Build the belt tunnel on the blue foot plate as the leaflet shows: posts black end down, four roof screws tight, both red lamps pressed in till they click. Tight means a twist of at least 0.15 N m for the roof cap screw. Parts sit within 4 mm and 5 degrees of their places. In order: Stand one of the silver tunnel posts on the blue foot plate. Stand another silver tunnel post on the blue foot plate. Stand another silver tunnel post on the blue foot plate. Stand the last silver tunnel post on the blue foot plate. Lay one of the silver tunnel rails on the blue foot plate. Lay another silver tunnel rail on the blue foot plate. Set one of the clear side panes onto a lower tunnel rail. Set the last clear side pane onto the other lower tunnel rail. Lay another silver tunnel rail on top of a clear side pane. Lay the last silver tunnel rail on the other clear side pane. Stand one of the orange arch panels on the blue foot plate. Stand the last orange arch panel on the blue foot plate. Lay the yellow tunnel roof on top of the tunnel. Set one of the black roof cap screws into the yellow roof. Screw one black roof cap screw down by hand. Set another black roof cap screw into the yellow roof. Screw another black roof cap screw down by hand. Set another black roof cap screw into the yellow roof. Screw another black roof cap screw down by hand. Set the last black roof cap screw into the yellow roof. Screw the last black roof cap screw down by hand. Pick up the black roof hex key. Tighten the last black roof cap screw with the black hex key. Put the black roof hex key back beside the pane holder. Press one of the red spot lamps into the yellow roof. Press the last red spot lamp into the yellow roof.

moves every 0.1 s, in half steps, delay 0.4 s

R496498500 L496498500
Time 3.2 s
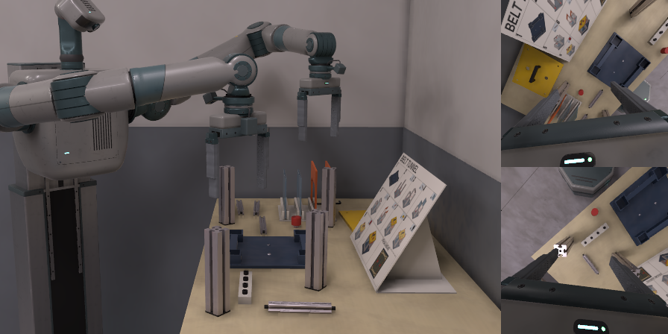C511 R494583577500600500574500567128e410528565 L550570691500600500426500433128e506498765

hold
L497498504
L496496506
L497498512500498500500
L497498517
L495500522500498500500e495506513
L495500527500496500500e493506517
L492500530498496501500e493508521
L492502535498496501500e492512524
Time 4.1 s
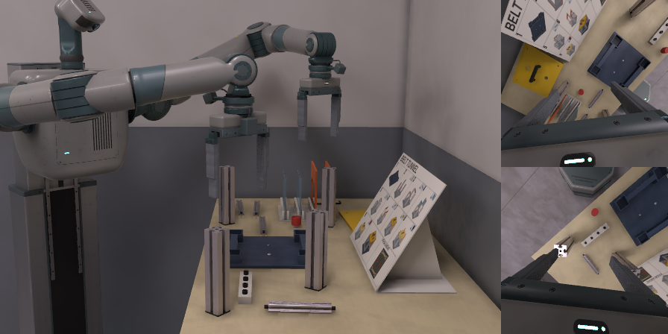C511 R494583577500600500574500567128e410528565 L550570692500600500426500432128e506499766

L491504537498496501500e491516527
L490508538499496503500e492520529
L488510539499496503500e492522529
L488512539497496504500e491526531
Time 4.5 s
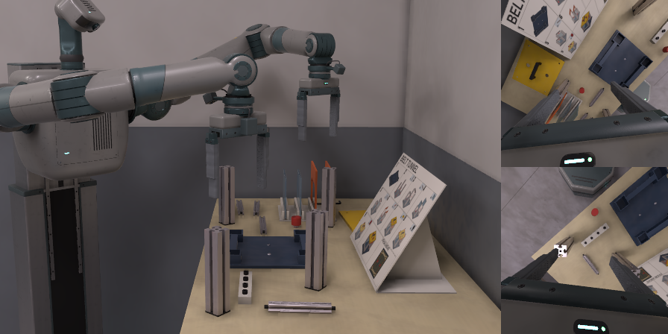C511 R494583577500600500574500567128e410528565 L550571697499600499428499431128e504500771

L485514538497496504500e490530534
L482518537497496504500e491534533
L479522535498498505500e494538529
L477526531496500506500e494542529
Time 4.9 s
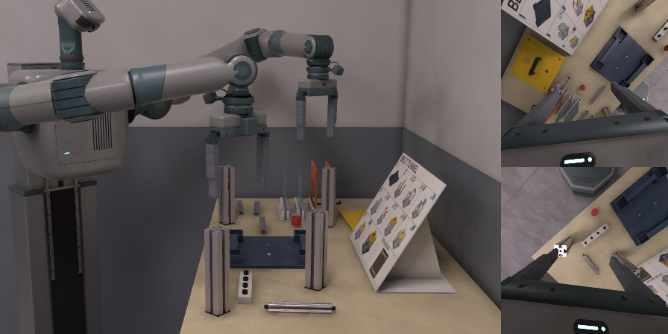C511 R494583577500600500574500567128e410528565 L549573703498600498429497429128e502505777

L477528527496500506500e495544527
L475530521496502506500e497550526
L472532516496502506500e500554522
L470534508495504507500e501556520
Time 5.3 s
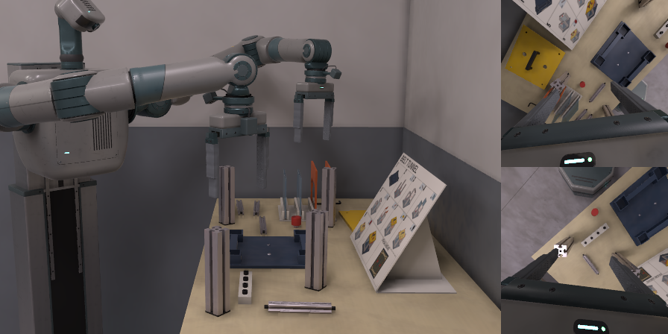C511 R494583577500600500574500567128e410528565 L547576709496600496431494428128e501511783

L470534501495506507500e506562513
L468534493495508507500e510564506
L467534487496510506500e514572502
L466534481496512506500e519570493
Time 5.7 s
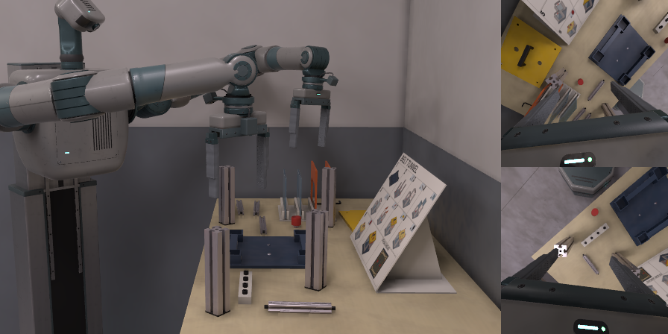C511 R494583577500600500574500567128e410528565 L543581712492599493430490429128e500519788

L467532474496514506500e522572490
L466530467495516504500e523568484
L468524462495516504500e526564476
L468520456496518502500
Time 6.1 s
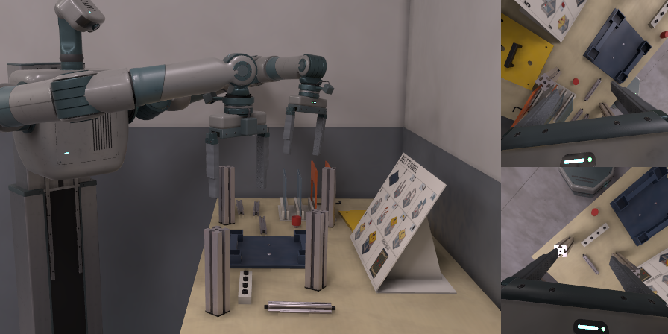C511 R494583577500600500574500567128e410528565 L538587711488599490428485432128e501529789

L468516453498518501500
Re506502508 L469514450497520499500e531550463
L471510449497520499500e532544460
L472504447499522498500e535534457
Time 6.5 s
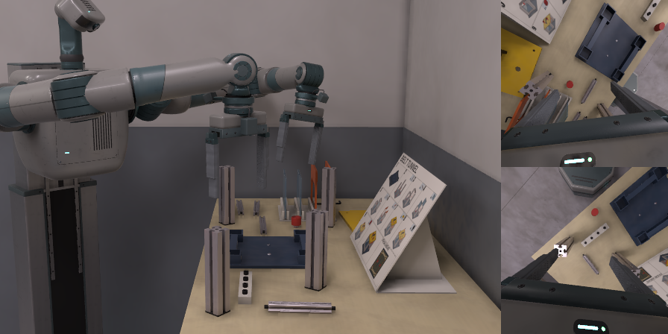C511 R494583577500600500574500567128e410528565 L534593706484598489423481439128e504538786

L471500445500522496500e536528450
L475496448500522496500e532522451
L476494450499520494500e530516452
L477490453501520493500e529512450
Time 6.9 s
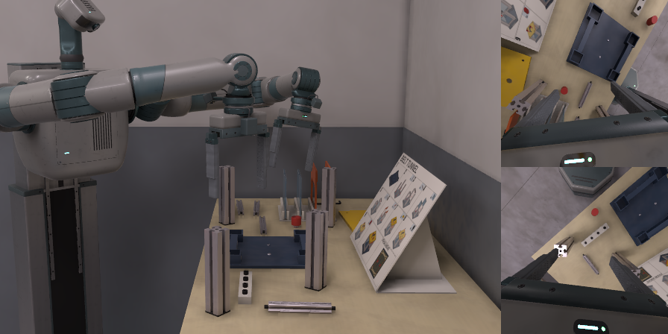C511 R494583577500600500574500567128e410528565 L530595699483598490417480447128e507544783

L478488455503520492500e530504448
L482486458503520492500e528500451
L483484459503518492500e526498452
L483482464502518490500e522494458
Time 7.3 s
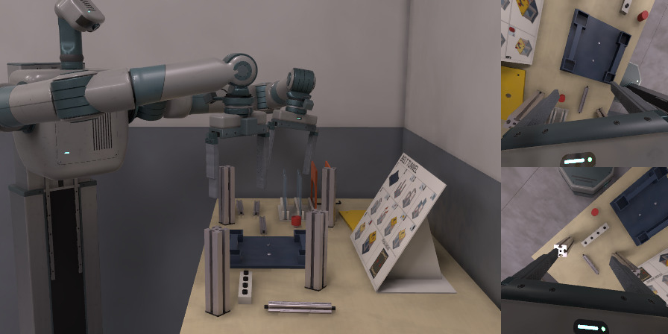C511 R494583577500600500574500567128e410528565 L525595689485599492410483459128e513548773

L484482468502516490500e520490459
L488482470502514490500e518488460
L490482474503514492500e517488465
L489482477503512492500e516486464
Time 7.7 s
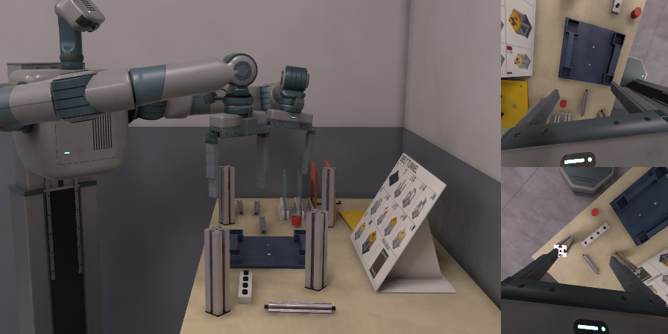C511 R494583577500600500574500567128e410528565 L523593682489599495406488469128e517548765

L490484480503512492500e513486472
L492484484503510492500e511488472
L493484486503508492500e511490477
L494488487502506495500e509494478
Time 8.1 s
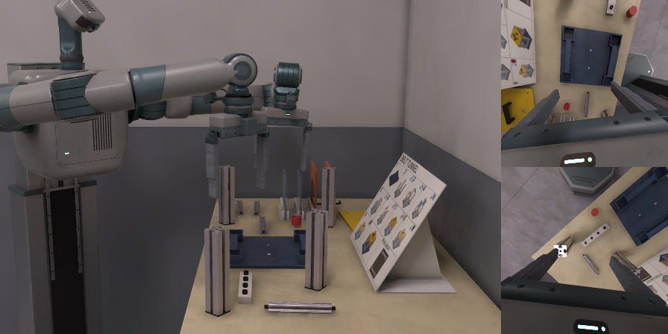C511 R494583577500600500574500567128e410528565 L521590677494600497403493477128e520546760

L496490491502504495500e507494483
L495492494e506496486
L496494497501502497500e505496491
hold
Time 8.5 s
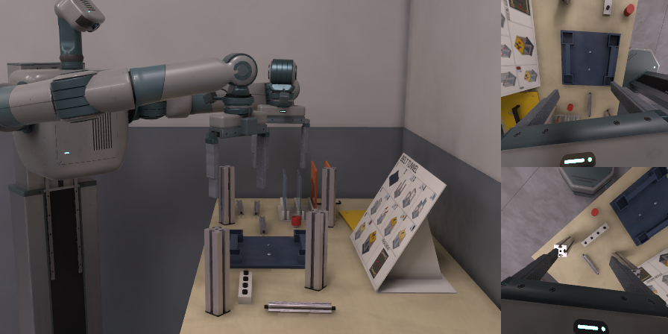C511 R494583577500600500574500567128e410528565 L520588674498600499402498483128e522544756

hold
L496496500
hold
hold
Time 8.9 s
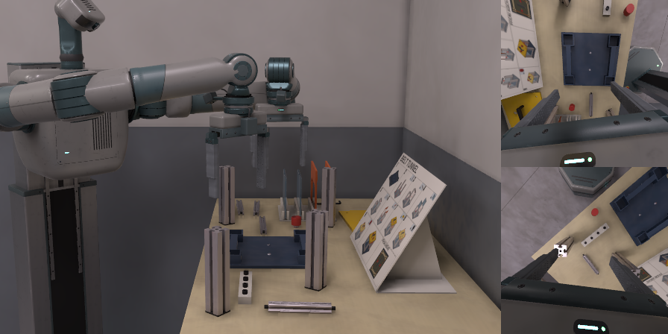C511 R494583577500600500574500567128e410528565 L520587673500600500401500484128e522543755

hold
hold
hold
L496496500
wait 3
L496498500
L494496496500502500500
L488496488498504501500
Re505502506 L478494477498508501500e505492482
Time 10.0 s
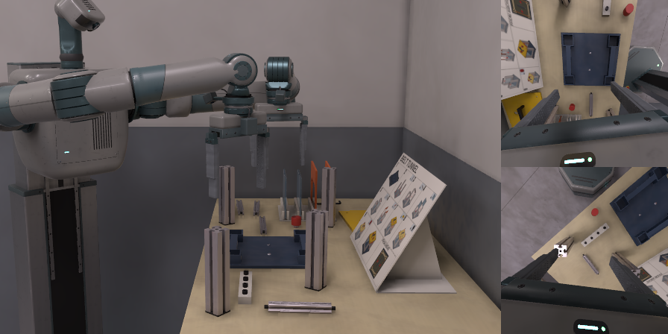C511 R494583577500600500574500567128e410528565 L520587673500600500401500484128e522543755

L468492466496510500500e508482474
L458490454494514501500e510478466
L446486444492518502500e512476456
L437486437493522503500e513466449
L427484435493526503500e512454441
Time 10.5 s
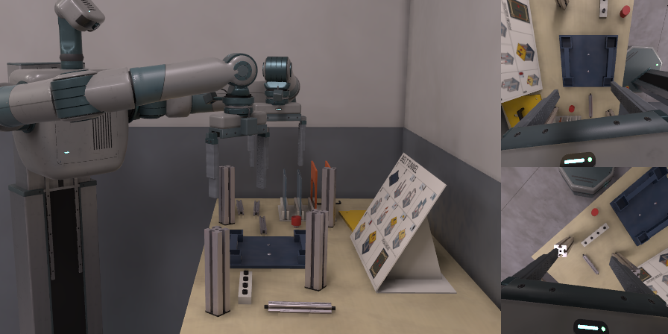C511 R494583577500600500574500567128e410528565 L517587670500600499401499488128e523541752

L420482434493526503500e510448438
L412480438494528501500e507438437
L409480444496528500500e504428438
L409480453496526502500e496422437
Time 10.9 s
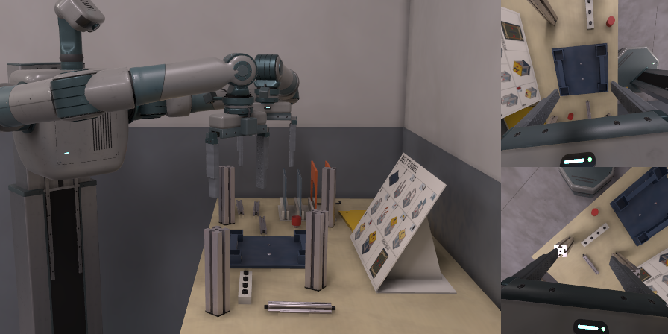C511 R494583577500600500574500567128e410528565 L508585660498600495400498500128e525536745

L409482464498524501500e492418442
L414484475500522500500e485412445
L422486485504520498500e480408450
L429488494504518498500e474408455
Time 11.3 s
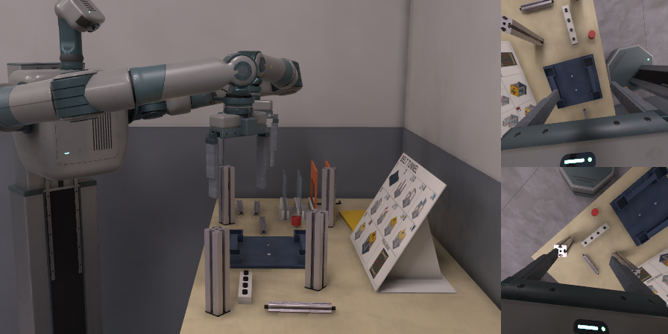C511 R494583577500600500574500567128e410528565 L494582651497600493401498515128e526524734

L437490499505514497500e472412460
L445492506505512497500e469416468
L456494510505508497500e467424474
L464494513505506497500e468432480
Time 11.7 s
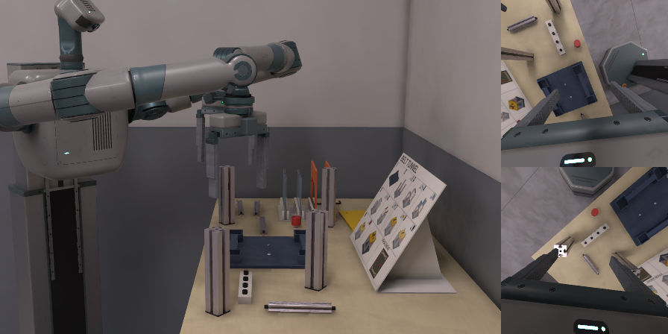C511 R494583577500600500574500567128e410528565 L482580647497600494403498526128e524513727

L472494511e471444485
L478496510504502498500e476456487
L485496510503500496500e482468491
Le488480493
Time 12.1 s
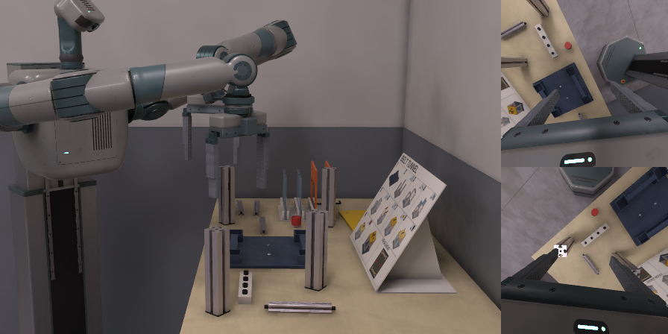C511 R494583577500600500574500567128e411528565 L473579648498600498405499532128e517495721

L493498503
hold
hold
hold
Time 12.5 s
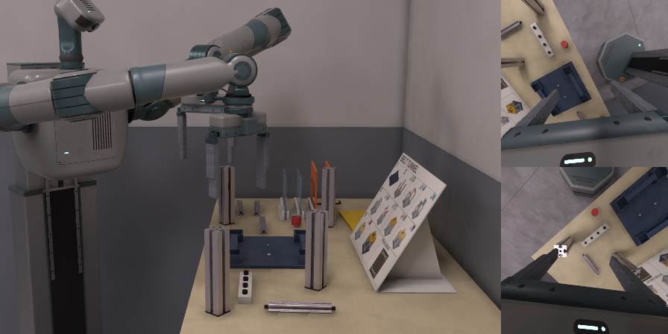C511 R494583577500600500574500567128e411528565 L471579650500600500406500533128e514489720

L496496500
R496496502
Re505510506 Le499510503
Re506514508 Le496516506
Re507518510 Le495522509
R497496499e505516511 L498496501e494524510
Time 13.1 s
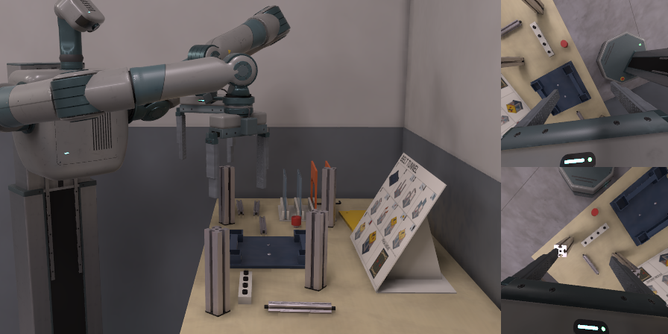C511 R494583577500600500574500567128e411528565 L471579650500600500406500533128e513488719

Re506518513 Le492528511
Re507520514 Le490532511
Re508524516 Le490536511
Re508524516 Le489536510
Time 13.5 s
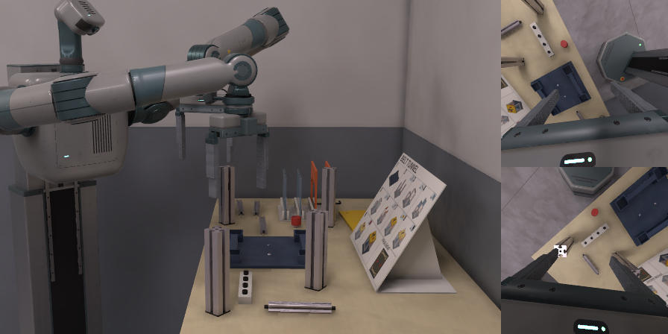C511 R494583577500600500574500567128e411530566 L471579650500600500406500533128e512491721

Re509524518 Le489536510
Re507524519 Le488536508
Re508524521 Le488538508
Re509524522 Le488538508
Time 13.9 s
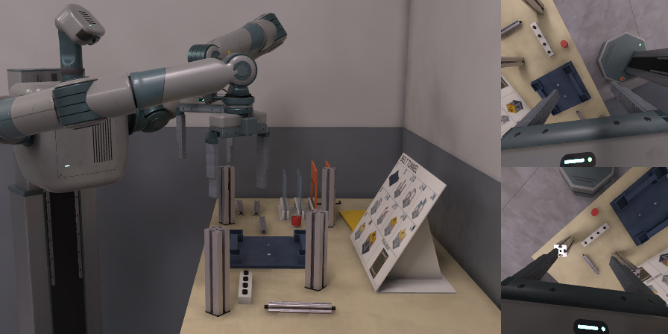C511 R494583577500600500574500567128e411533568 L471579650500600500406500533128e510496723

Re509524522 Le487538506
Re509524524 Le489538505
Re509524522 L496500500e490536503
Re509520522 Le492532502
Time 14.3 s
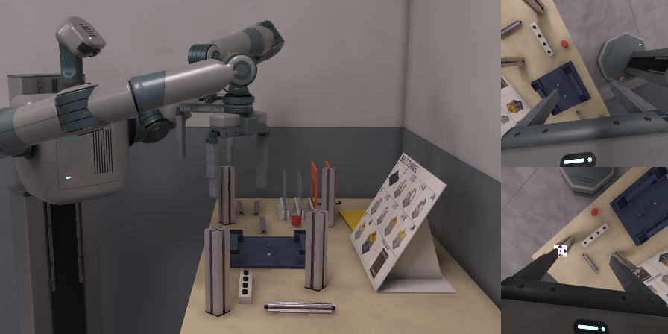C511 R494583577500600500574500567128e412537570 L471579650500600500406500533128e508502725

R496500502e507516519 Le494524501
Re507514514 L498500501e496520500
Le497514499
hold
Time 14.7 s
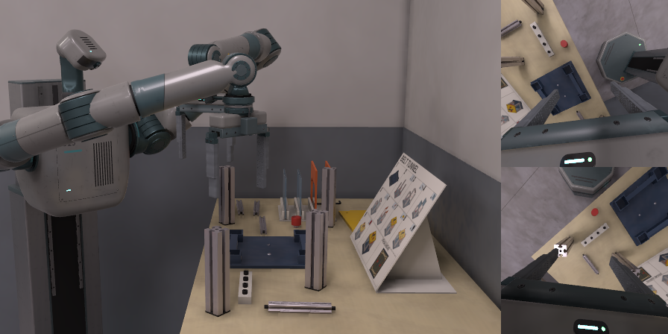C511 R494583577500600500574500567128e413540574 L471579650500600500406500533128e506507727

hold
hold
R496500500500502500460
R494502496500510500460e496496500 L508500503
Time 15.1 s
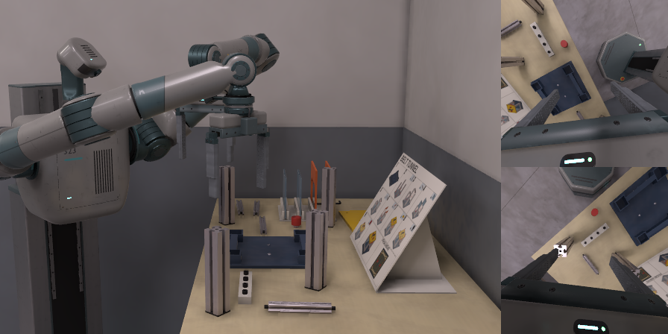C511 R494583577500600500574500567128e413542575 L471579650500600500406500533128e505509727

R491506491500522500460e491490495 L524500504
R484510481500546500474 L554500507
R478518473499570498500 L582500509
R469526464500596500500 L613500512
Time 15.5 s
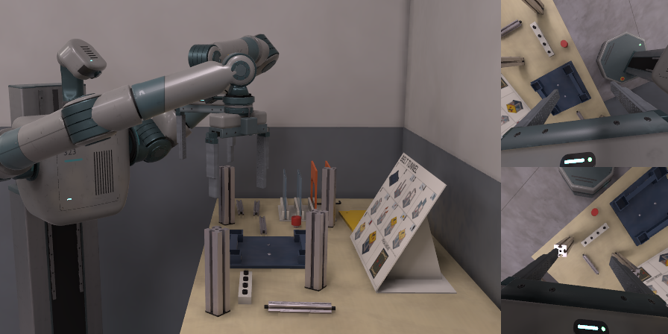C511 R494583577500600500574500567104e413542575 L471579650500600500406500533128e505510728

R466530457500612500500 L635502517e530556539
R463532451502622499500 L649502519e527556538
R461532452502622499500 L654502521e524550531
R463530456501616497500 L654502521e521544521
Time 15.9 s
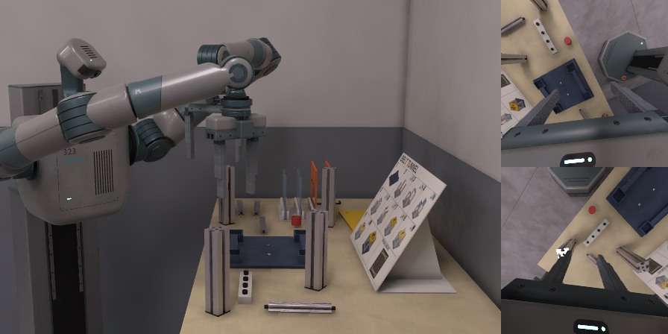C511 R492585575500600500587500549063e410540572 L478579651500600500406500533128e508513731

R467526460500602500500 L656502520501500497500e519538511
R474520470500578500500 L656502520e517534503
R483514479500554500500 L657502522e516528492
R489506490500530500500 L657502522e515524484
